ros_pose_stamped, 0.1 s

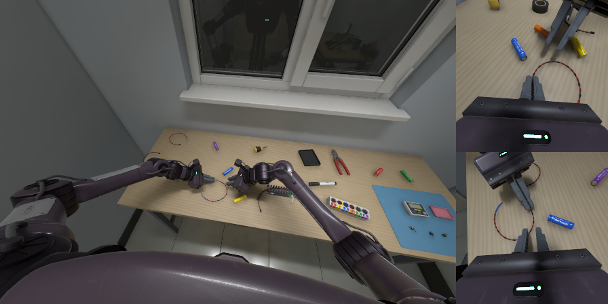R 486 65 48, 14 66 -74, 98 -20 0, 16. L 498 156 16, 27 -71 -65, -94 -35 0, 3. Camera 131 14 710, 63 10 -77, 16 -99 0
right_pose: {position: {x: 0.4859, y: 0.0647, z: 0.0476}, orientation: {x: -0.723, y: -0.590, z: -0.279, w: 0.226}}
right_gripper: {position: 0.0159}
left_pose: {position: {x: 0.4978, y: 0.1564, z: 0.0162}, orientation: {x: 0.745, y: -0.518, z: 0.346, w: 0.239}}
left_gripper: {position: 0.0027}

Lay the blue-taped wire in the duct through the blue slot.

right_pose: {position: {x: 0.4869, y: 0.0678, z: 0.0468}, orientation: {x: -0.723, y: -0.590, z: -0.279, w: 0.226}}
left_pose: {position: {x: 0.4978, y: 0.1565, z: 0.0165}, orientation: {x: 0.745, y: -0.518, z: 0.346, w: 0.239}}
left_gripper: {position: 0.0038}
